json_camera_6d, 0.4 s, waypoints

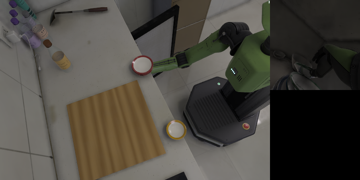R -171 -40 1252, -60 42 68, -78 -15 -60, 31, tips 15 24 124, 24 70 126, 7 70 126, -10 40 66. Base. Camera 1254, -11 -41 -90
{"arm": {"position": [-0.171, -0.040, 1.252], "rotation": [0.150, 0.894, -0.423, -0.784, -0.153, -0.601], "gripper": 0.031, "thumb": [0.015, 0.024, 0.124], "index": [0.024, 0.070, 0.126], "middle": [0.007, 0.070, 0.126], "ring": [-0.010, 0.040, 0.066]}, "base": [0.000, 0.000, 0.000]}

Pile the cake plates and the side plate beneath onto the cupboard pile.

{"arm": {"position": [-0.191, -0.023, 1.286], "rotation": [0.137, 0.895, -0.425, -0.797, -0.155, -0.584], "gripper": 0.031, "thumb": [0.015, 0.024, 0.124], "index": [0.024, 0.070, 0.126], "middle": [0.007, 0.070, 0.126], "ring": [-0.010, 0.040, 0.065]}, "base": [0.000, 0.000, 0.000]}
